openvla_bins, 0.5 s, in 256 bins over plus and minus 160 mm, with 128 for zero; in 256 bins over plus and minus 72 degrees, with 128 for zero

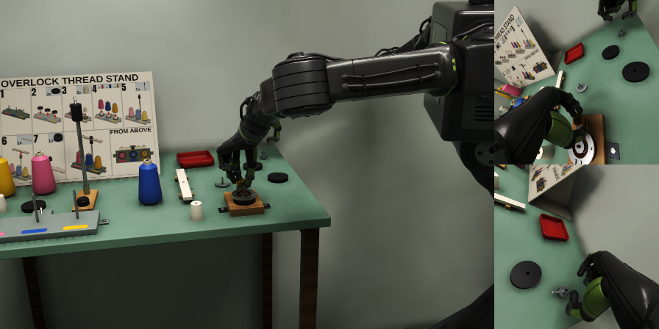R 44 -68 1585, -7 93 37, -90 -22 37, 17, tips 17 25 107, 18 70 108, 6 44 74, -10 40 66, -22 39 60. L -13 36 1284, 3 94 34, 63 24 -74, 26, tips 16 -26 124, 24 -68 125, 6 -68 125, -10 -40 64, -21 -39 58. Base. Camera 1332, -1 -94 -34

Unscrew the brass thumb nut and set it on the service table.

128 128 128 128 128 128 47 128 128 128 128 128 128 128 128 128 128 128 128 128 128 128 128 127 129 130 178 145 68 128 128 128 128 128 128 128 128 128 128 128 128 128 128 128 128 128 128
